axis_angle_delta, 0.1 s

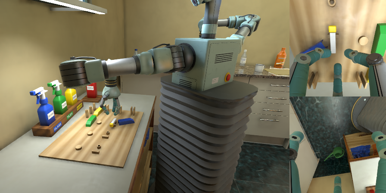R 306 -388 311, 0 0 -100, 0 100 0, 142, tips 0 -82 147, 71 41 147, -71 41 147. L 319 352 78, 0 1 -100, 30 95 1, 31, tips 0 24 146, 21 -12 146, -20 -12 146. Base. Camera -438 737 494, 73 -59 -36, -62 -78 2

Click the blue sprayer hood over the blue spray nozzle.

right position: 0.0 0.0 0.0
left position: -0.6 -1.3 -0.8; rotation: -1.00 -0.10 0.00 0.4; gripper: 3.1; thumb: 0.0 0.1 0.0; index: 0.0 0.0 0.0; middle: 0.0 0.0 0.0
base: 0.0 0.0 0.0
